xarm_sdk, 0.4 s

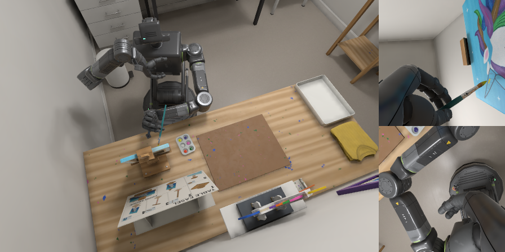R 354 70 357, -48 81 -33, 26 -22 -94, 72, tips 15 3 124, 24 90 126, 6 90 125, -10 41 66, -21 40 59. L 664 74 315, 47 76 44, -34 62 -71, 4, tips 15 -37 125, 24 -57 125, 6 -56 125, -10 -43 56, -22 -42 51. Base. Camera 1044 214 1145, -43 -1 -90, -2 100 -1
right.set_servo_cartesian([353.6, 70.1, 356.9, -109.1, -6.1, 32.9])
right.set_gripper_position(642)
right.move_thumb(15.0, 2.8, 124.4)
right.move_index(24.0, 90.1, 125.9)
right.move_middle(6.2, 90.4, 125.4)
right.move_ring(-9.9, 40.7, 66.0)
right.move_little(-21.2, 39.6, 59.3)
left.set_servo_cartesian([663.9, 73.8, 314.9, -57.8, 33.3, -12.9])
left.set_gripper_position(37)
left.move_thumb(15.1, -37.2, 124.7)
left.move_index(23.8, -56.6, 125.3)
left.move_middle(5.7, -56.1, 125.3)
left.move_ring(-10.0, -42.8, 56.1)
left.move_little(-22.2, -42.1, 50.9)
base.move(0.0, 0.0, 0.0)

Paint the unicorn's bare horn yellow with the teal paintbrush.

right.set_servo_cartesian([353.5, 69.7, 357.1, -109.1, -6.1, 32.9])
right.set_gripper_position(643)
right.move_thumb(15.1, 2.2, 124.4)
right.move_index(24.0, 90.0, 125.9)
right.move_middle(6.1, 90.6, 125.4)
right.move_little(-20.9, 39.6, 59.4)
left.set_servo_cartesian([670.5, 66.3, 303.6, -57.3, 33.3, -12.5])
left.set_gripper_position(0)
left.move_thumb(16.0, -46.5, 122.0)
left.move_index(22.4, -52.1, 123.3)
left.move_middle(6.2, -52.3, 123.6)
left.move_ring(-10.2, -42.3, 55.9)
left.move_little(-21.9, -42.1, 50.9)
base.move(0.2, 0.3, 0.0)
